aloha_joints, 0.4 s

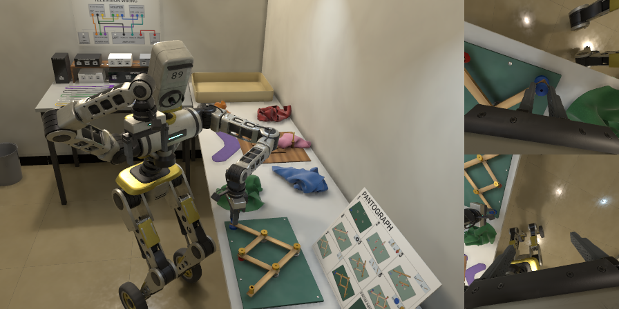R joints 159 48 -117 92 -45 115 -137, 331 -269 421, 0 0 -100, 0 -100 0, 110. L joints 84 22 -90 98 -96 88 137, 417 37 50, 0 0 -100, -87 49 0, 24. Torso joints 325. Base. Camera 1165 -800 999, -59 63 -51, 71 70 5
[1.463, 0.376, -1.573, 1.714, -1.673, 1.544, 2.393, 0.22, 2.770, 0.837, -2.048, 1.599, -0.789, 2.015, -2.392, 1.00, 0.325, 0.000, 0.000, 0.000]

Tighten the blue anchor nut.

[1.489, 0.375, -1.600, 1.714, -1.652, 1.525, 1.436, 0.00, 2.771, 0.834, -2.047, 1.593, -0.787, 2.018, -2.393, 1.00, 0.324, 0.000, 0.000, 0.000]
